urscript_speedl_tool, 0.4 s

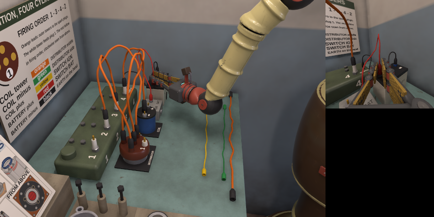R -31 549 1043, -67 5 74, 74 -1 67, 12. Base. Camera 1471, 0 55 83, 100 0 0

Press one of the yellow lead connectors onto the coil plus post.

speedl(in_tool([0.001, -0.002, -0.004, 0.00, 0.00, 0.00]), a=5)
rq_move(204)
set_base([0.000, 0.000, 0.000])
